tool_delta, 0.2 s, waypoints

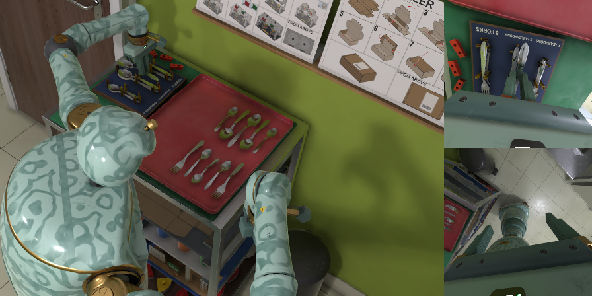R 151 1074 647, 0 100 0, 26 0 -97, 110. L -180 1258 1431, 9 99 -6, -58 0 -82, 11. Base. Camera 2225, 5 75 66, 100 -7 0

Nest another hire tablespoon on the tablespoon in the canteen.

R500500500 L488492508501499494497 B500500500
